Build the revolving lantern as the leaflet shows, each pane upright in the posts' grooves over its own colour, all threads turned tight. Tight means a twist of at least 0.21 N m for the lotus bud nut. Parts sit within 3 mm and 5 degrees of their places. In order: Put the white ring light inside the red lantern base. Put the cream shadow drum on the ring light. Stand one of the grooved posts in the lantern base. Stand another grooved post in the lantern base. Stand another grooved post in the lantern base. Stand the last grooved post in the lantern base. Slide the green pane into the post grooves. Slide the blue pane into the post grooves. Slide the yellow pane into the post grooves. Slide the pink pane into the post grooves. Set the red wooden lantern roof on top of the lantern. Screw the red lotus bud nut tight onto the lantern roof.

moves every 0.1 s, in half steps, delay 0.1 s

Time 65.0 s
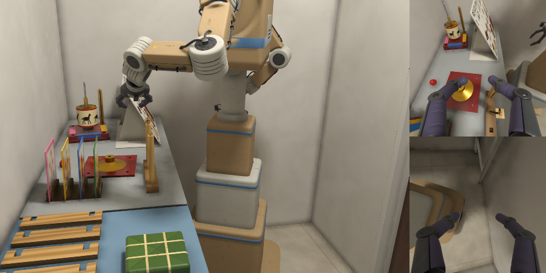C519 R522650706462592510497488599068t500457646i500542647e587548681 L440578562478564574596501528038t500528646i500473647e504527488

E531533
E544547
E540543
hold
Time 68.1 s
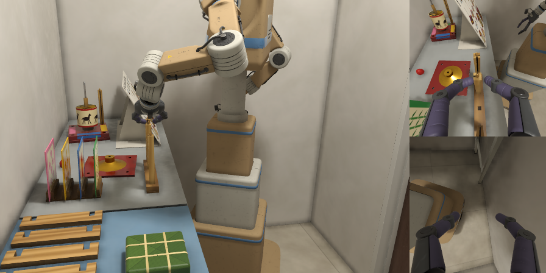C519 R522650706462592510497488599068t500457646i500542647e587548681 L455590549485564575598500519015t500518644i500487643e515525487

L499528515
L498520511
L500510506
hold
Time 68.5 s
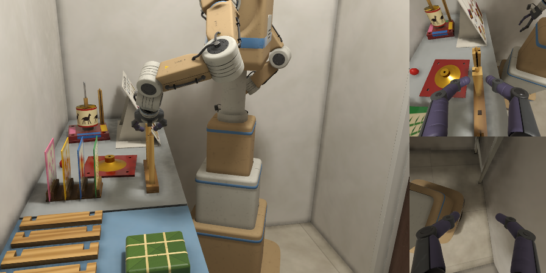C519 R522650706462592510497488599068t500457646i500542647e587548681 L454596551485564575598500519029t500523646i500477647e513529489

hold
hold
hold
Lt500498500i500502500
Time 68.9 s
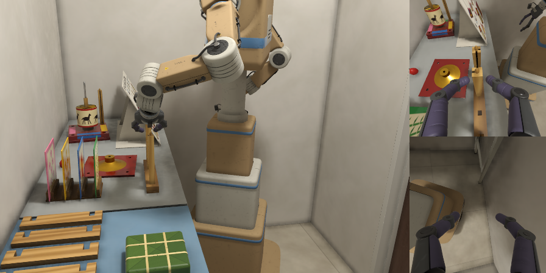C519 R522650706462592510497488599068t500457646i500542647e587548681 L454597551485564575598500519030t500524646i500477647e513529489

Lt500495500i500505500
Lt500495500i500505500
Lt500495500i500505500
Lt500495500i500505500
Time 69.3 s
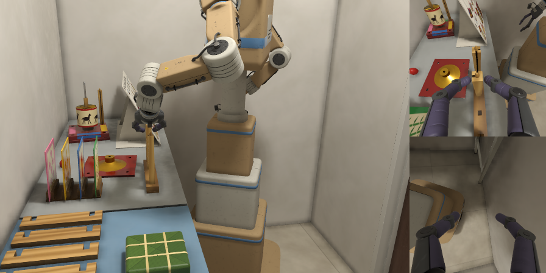C519 R522650706462592510497488599068t500457646i500542647e587548681 L454597551485564575598500519022t500519646i500481647e513529489

Lt500495500i500505500
Lt500495500i500505500
Lt500492497i500512495
Lt500481490i500529484
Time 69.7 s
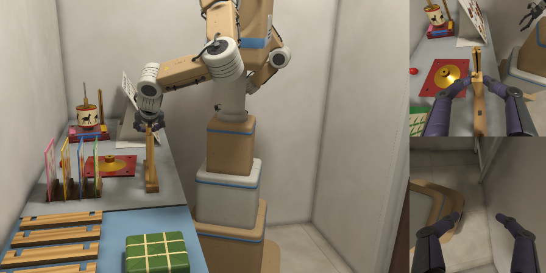C519 R522650706462592510497488599068t500457646i500542647e587548681 L454597551485564575598500519015t500515647i500484647e513529489

Lt500472483i500542472
Lt500471482i500542471
L499486503t500471483
L499470503
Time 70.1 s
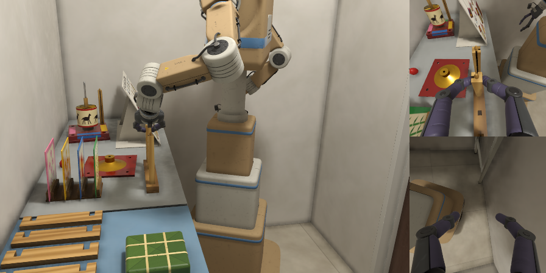C519 R522650706462592510497488599068t500457646i500542647e587548681 L454597551485564575598500519011t500513645i500485646e513529489

L496448508
L486426515
L467420528502498499500
L446432546502496499500
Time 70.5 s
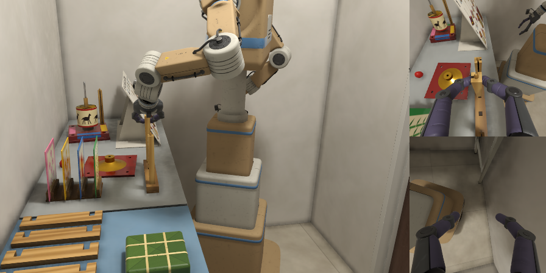C519 R522650706461592510497488599068t500457646i500542647e587548681 L453587553485565575598500519011t500513645i500485646e513525487

L432446559
L423456566500498500500
L423466571500496500500
L424476575
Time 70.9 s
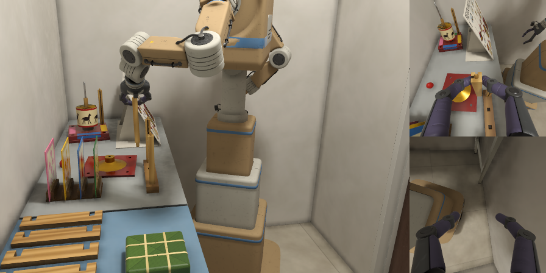C519 R522650706462592510497488599068t500457646i500542647e587548681 L439575564484564575598499521011t500513645i500485646e499525488

L425482578501496502500
L427486582501496502500
L434490584500494500500
L435492588
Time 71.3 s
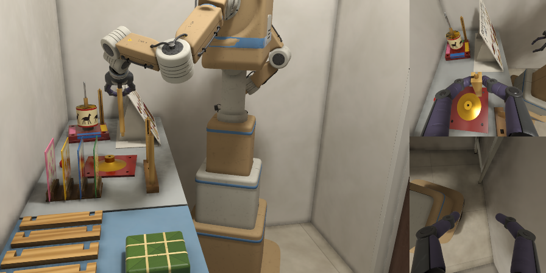C519 R522650706462592510497488599068t500457646i500542647e587548681 L423572580482564574597500524011t500513645i500485646e480532499

L438494591501496502500
L444498591501494502500
L449502591
L451504593498496501500
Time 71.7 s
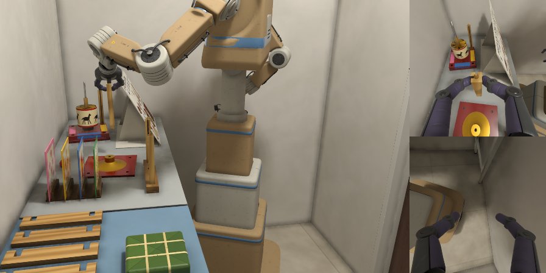C519 R521650706462592510497488599068t500457646i500542647e587548681 L409571599480564574596499527011t500513645i500485646e465536516

L454508594498494501500
L457512597
L461516596501496502500
L465518595501496502500
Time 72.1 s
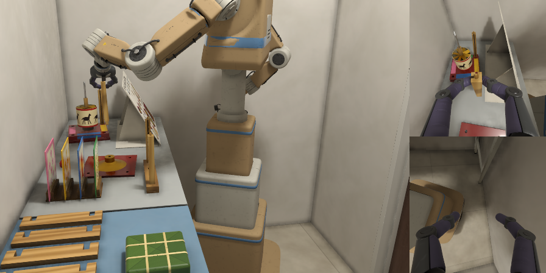C519 R521650707462592510497488599068t500457646i500542647e587548681 L399574619478565573596499529011t500513645i500485646e455536535

L469522589501494502500
L475524576
L483526556
L488526540
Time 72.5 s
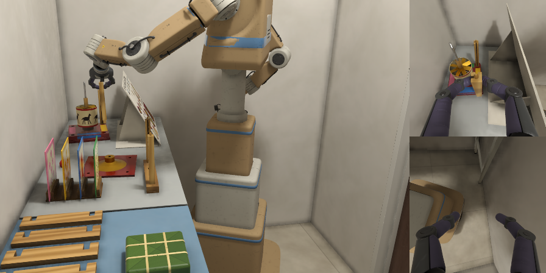C519 R522650707462592510497488599068t500457646i500542647e588548681 L392578638476564573595499532011t500513645i500485646e450534552

L492526526
L496526514501496502500
L499526504
L502522499
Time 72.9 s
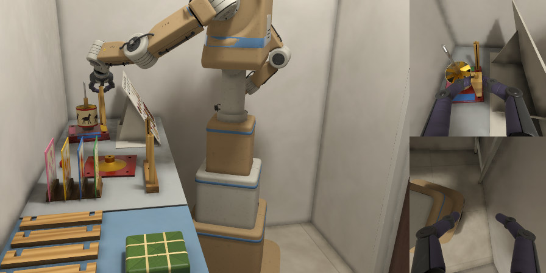C519 R522650707462592510497488599068t500457646i500542647e588548681 L389584645475564573595500533011t500513645i500485646e450532561

L502514499500500500500
L504508499
L501502497
hold
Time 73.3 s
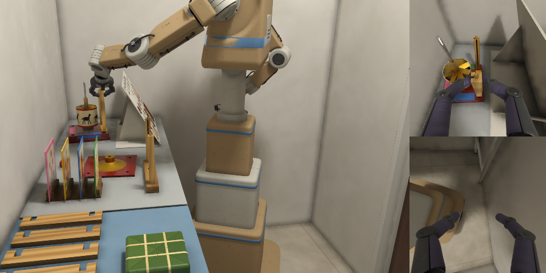C519 R522650707462592510497488599068t500457646i500542647e588548681 L389588645475564572594500533011t500513645i500485646e450533562

hold
hold
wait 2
L504496494
hold
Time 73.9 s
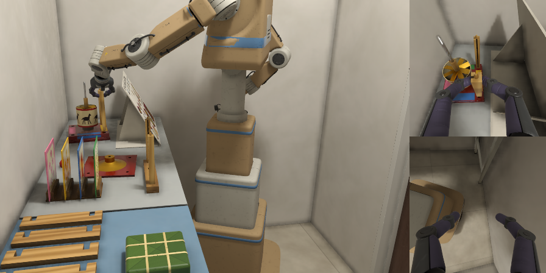C519 R522650707462592510497488599068t500457646i500542647e588548681 L389589645475564572594500533011t500513645i500485646e450533562

hold
hold
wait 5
L501502497500498500500
L501508497500496500500
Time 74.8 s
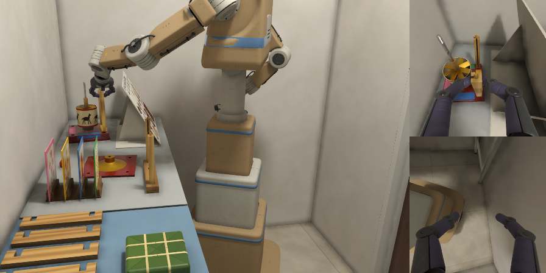C519 R522650707462592510497488599068t500457646i500542647e588548681 L390589644475564572594500533011t500513645i500485646e451533561

L501512497
L504514499
L504514501498500501500
L505516502
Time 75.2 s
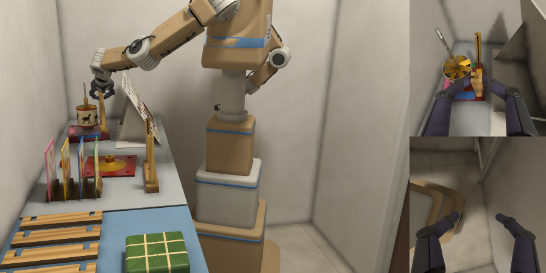C519 R522650707462592510497488599068t500457646i500542647e588548681 L389591644474564572594500535011t500513645i500485646e451534562

L503512503499500503500
L505510502497500503500
L504506501
hold
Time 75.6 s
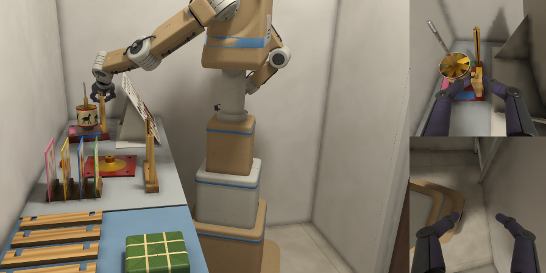C519 R522650707462592510497488599068t500457646i500542647e588548681 L390595645473565571594502535011t500513645i500485646e452534564

hold
Lt500479489i500535480
Lt500492497i500513495
Lt500501500i500499500
Lt500503500i500497500
Lt500505500i500496500
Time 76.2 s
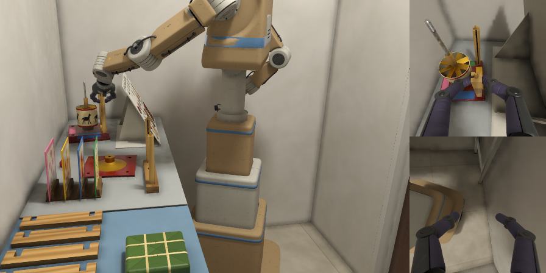C519 R522650707462592510497488599068t500457646i500542647e588548681 L390595645473565571594502535015t500515645i500483647e452534564

Lt500512500i500490500
Li500491500
Lt500506500i500494500
Li500498500
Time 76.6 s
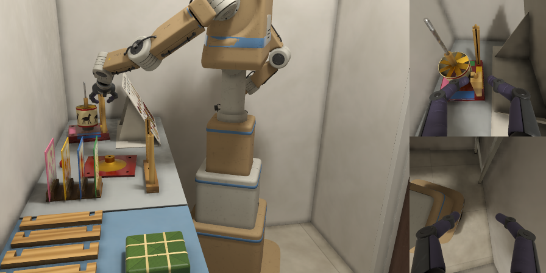C519 R522650707462592510497488599068t500457646i500542647e588548681 L390595645473566570594502535035t500526645i500475647e452534564

hold
L501496497
hold
L503494497
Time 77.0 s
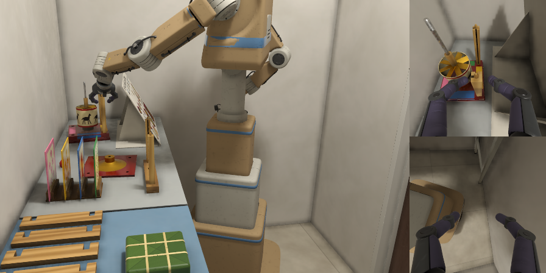C519 R522650707462592510497488599068t500457646i500542647e588548681 L390595645473566570594502535036t500526645i500474647e452534564

L506478492
L508460480502500499500
L509440463506496504500
L509424446512492511500
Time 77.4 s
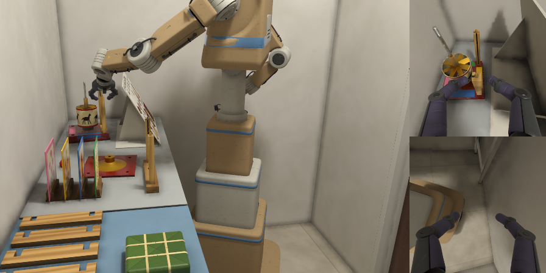C519 R522650707462592510497488599068t500457646i500542647e588548681 L390590642472565571594502535036t500526645i500474647e452536560

L506422430518488517500e532534402
L504424418522486520500
L509432415523484524500
L515438419524484526500
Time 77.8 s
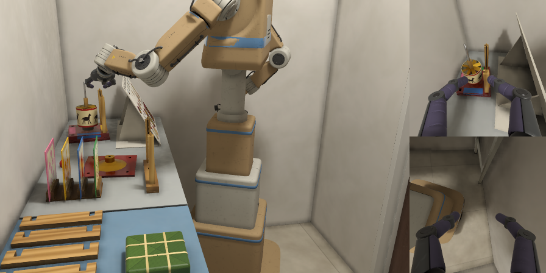C519 R522650707462592510497488599068t500457646i500542647e588548681 L391574627458552575589509545036t500526645i500474647e459543540

L523442425524484526500
L530444428524482528500
L542446431522482528500
L551450434522482528500
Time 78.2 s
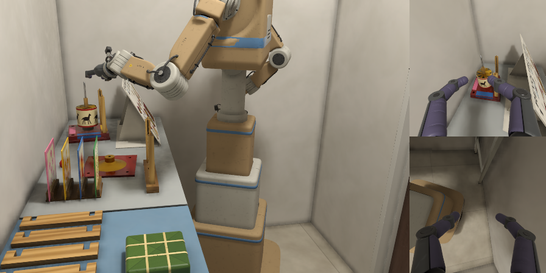C519 R522650707462592510497488599068t500457646i500542647e587548681 L396562611441530575580516557036t500526645i500474647e476549523

L563452436520482529500
L570454438520482529500
L572458439519482530500
L572464437517482526500
